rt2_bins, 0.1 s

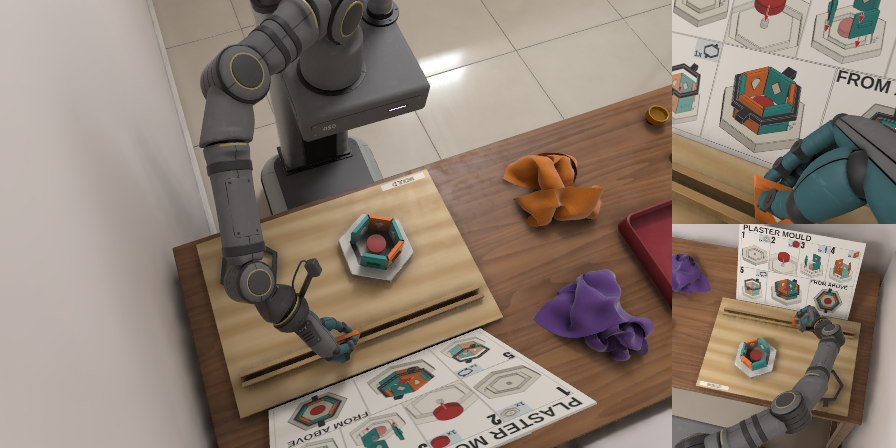R 602 -150 66, -1 61 -79, 100 2 0, 5, tips 13 30 105, 18 47 106, 4 48 105. Base. Camera 729 -212 870, -39 12 -91, 32 95 -1

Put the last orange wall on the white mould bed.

0 128 128 132 128 128 128 255 128 128 128 128 128 128 128 128 128 128 128 128
